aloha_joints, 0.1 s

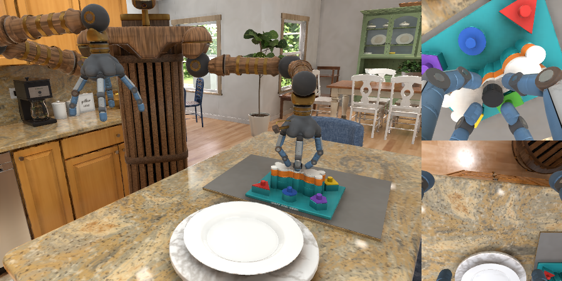R joints 48 105 -76 117 110 -95 -17, 569 -146 352, 0 0 -100, 0 100 0, 195, tips 0 -110 179, 109 0 179, 0 109 179, -109 0 179. L joints 66 89 -93 92 89 -87 87, 698 495 137, -1 0 -100, -49 -87 1, 47, tips 0 33 179, 33 0 179, 0 -33 179, -32 0 179. Torso joints 401. Base. Camera 1589 2 543, -93 18 -31, 20 98 -3
[1.150, 1.553, -1.625, 1.599, 1.550, -1.516, 1.510, 0.24, 0.000, 0.033, 0.179, 0.033, 0.000, 0.179, 0.000, -0.033, 0.179, -0.032, 0.000, 0.179, 0.831, 1.834, -1.320, 2.048, 1.916, -1.661, -0.303, 1.00, 0.000, -0.110, 0.179, 0.109, 0.000, 0.179, 0.000, 0.109, 0.179, -0.109, 0.000, 0.179, 0.401, 0.000, 0.000, 0.000]

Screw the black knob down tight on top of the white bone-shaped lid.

[1.153, 1.546, -1.619, 1.600, 1.546, -1.521, 1.910, 0.24, 0.000, 0.033, 0.179, 0.033, 0.000, 0.179, 0.000, -0.033, 0.179, -0.033, 0.000, 0.179, 0.831, 1.833, -1.321, 2.049, 1.915, -1.660, -0.303, 1.00, 0.000, -0.110, 0.179, 0.109, 0.000, 0.179, 0.000, 0.109, 0.179, -0.109, 0.000, 0.179, 0.402, 0.000, 0.000, 0.000]
